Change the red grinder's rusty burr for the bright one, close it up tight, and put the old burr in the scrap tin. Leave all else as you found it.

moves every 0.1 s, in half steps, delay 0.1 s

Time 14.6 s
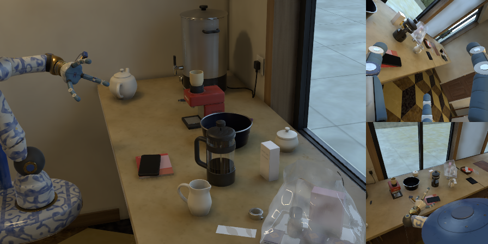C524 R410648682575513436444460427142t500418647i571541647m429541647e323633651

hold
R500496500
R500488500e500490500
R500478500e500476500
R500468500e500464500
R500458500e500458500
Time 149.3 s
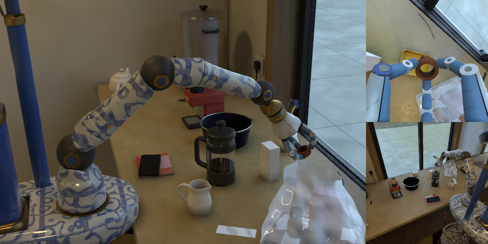C524 R588686596551585512541488410038t500474646i523513646m476514646e481607566

R511560499473450524500
R513564500476454530500
R511566499481458533500
R508562499486468530500
R506548499492478519500
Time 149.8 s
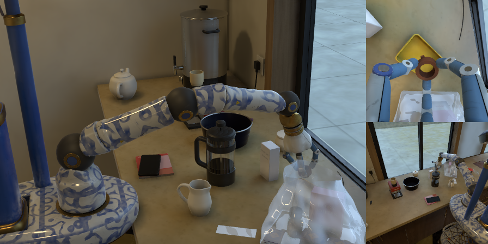C524 R589704596522597510576490436038t500474646i523513646m476514646e496635570

R500524500495490509500
R500508500
hold
hold
R502512501503500500500
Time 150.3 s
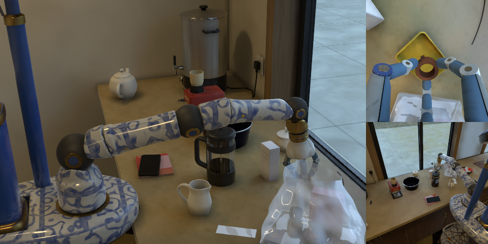C524 R589707596518598509579492440038t500474646i523513646m476514646e498644574

R504526501504500501500
R504534501504500501500
R503532503
R500528500
R500524500
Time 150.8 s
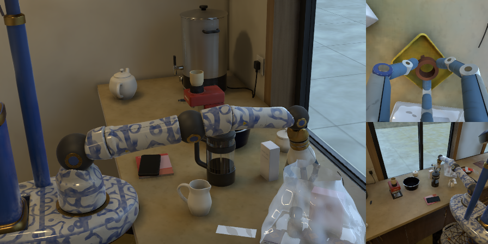C524 R590716596517598512579493439038t500474646i523513646m476514646e499649574

R500514500
hold
hold
R500500500500498500500t499505499i494497498m509496497
Rt500502499i498499499m503499499
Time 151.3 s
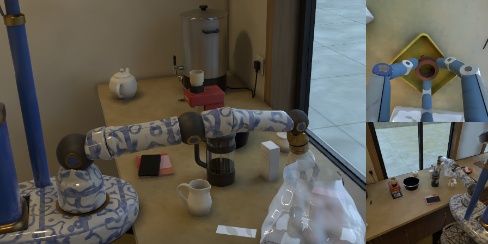C524 R590717596517598512580493440038t500474646i523513646m476514646e499649573

R500498500500500500500t500499500i500501500m499500500
R500498500500502500500t500499500i501501500m499500500
Rt500498500i501501500m498500500
R500496500t500498500i502501500m498501500
R500480500t500498500i502501500m498501500
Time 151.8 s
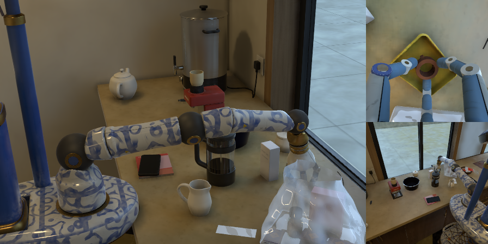C524 R590717596517598512579493439043t500471646i525515646m474515646e499649574

R500460500t500497500i502501500
R496434499501500493500i502501500
R493416499501500486500i502501500
R485400496502500478500t500499500m500501500e459368452
R481396498501502473500e442368454
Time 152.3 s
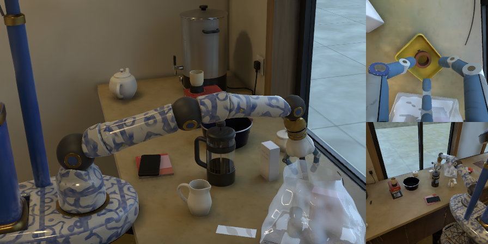C524 R589696596529595512578484439048t500468646i527516646m472516646e494630568

R474394497500502464500e423362459
R465396495500502459500
R457402493503502458500
R449408493503502461500
R436418490501500467500
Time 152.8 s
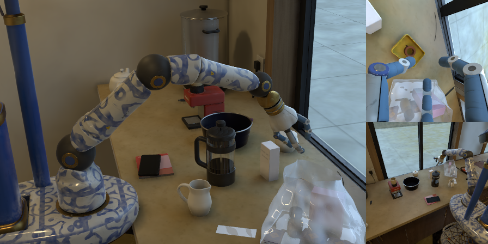C524 R580670594561578512565458437048t500468646i528516646m472516646e470597562

R430436488502500476500
R439472490500500484500
R457502493499500492500
R477512500500500497500
hold
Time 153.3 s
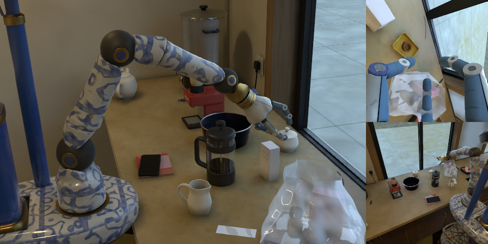C524 R568665593570571512560451437048t500468646i528516646m472516646e453586564

R498500499
hold
R500500500
hold
hold
hold
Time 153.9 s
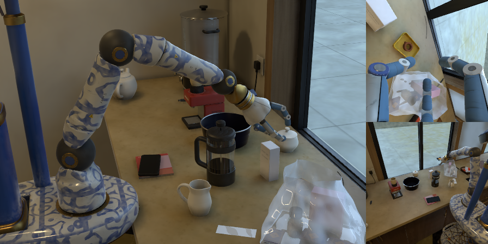C524 R568665592569571512561451437048t500468646i528516646m472516646e453586564

hold
hold
hold
hold
hold
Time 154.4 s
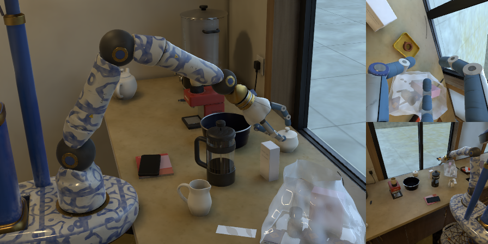C524 R568665592569571512561452437048t500468646i528516646m472516646e453586564

hold
hold
hold
hold
hold
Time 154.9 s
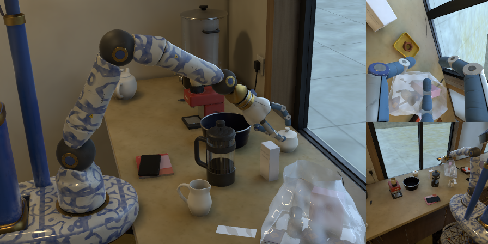C524 R568665592569571512561452437048t500468646i528516646m472516646e453586564

done
